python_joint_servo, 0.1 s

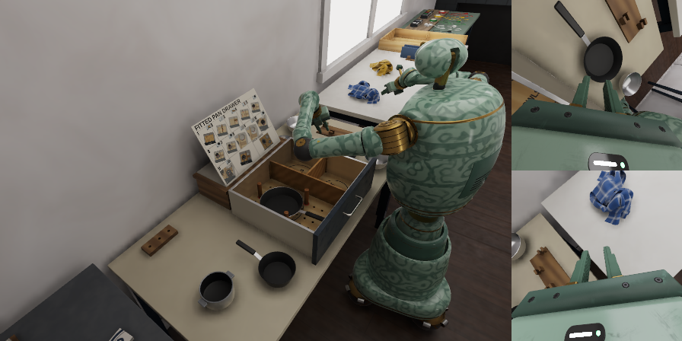R joints 56 72 -51 122 60 -86 -89, 551 -383 948, 70 -19 -69, -26 -97 0, 26. L joints 74 36 -58 95 121 -106 -132, 523 114 926, -5 -45 -89, -60 -70 38, 26. Torso joints 271. Base. Camera -422 1082 1768, 67 -39 -63, -56 -82 -8
right.servo_j([0.978, 1.248, -0.887, 2.138, 1.048, -1.496, -1.547])
right.gripper.move(0.026)
left.servo_j([1.284, 0.620, -1.013, 1.650, 2.116, -1.844, -2.304])
left.gripper.move(0.026)
torso.move(0.271)
base.move(0.000, 0.000, 0.000)

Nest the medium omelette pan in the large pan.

right.servo_j([0.976, 1.251, -0.887, 2.139, 1.048, -1.493, -1.547])
left.servo_j([1.285, 0.620, -1.013, 1.653, 2.115, -1.843, -2.301])
base.move(0.017, 0.030, -0.091)
